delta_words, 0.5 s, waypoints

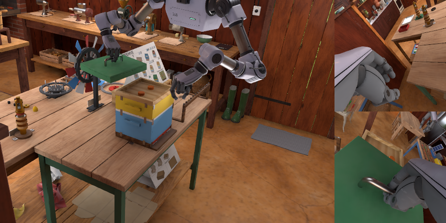R -258 569 1701, -6 100 6, 68 8 -73, 0, tips 15 41 123, 21 51 125, 5 47 123, -12 43 55, -28 40 51. L 98 555 1235, -10 99 -2, 94 10 32, 24, tips 15 -27 124, 22 -67 125, 5 -66 125, -11 -40 66, -27 -38 60. Base. Camera 962, 4 46 89, 100 -8 0

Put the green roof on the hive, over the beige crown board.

R right 6 down 28 near 8 cw 5 open 1t502516493i499489495m500496498r500500500l500500500 L right 0 close 1t500500500i500500500m500500500r500500500l500500500 B500500500
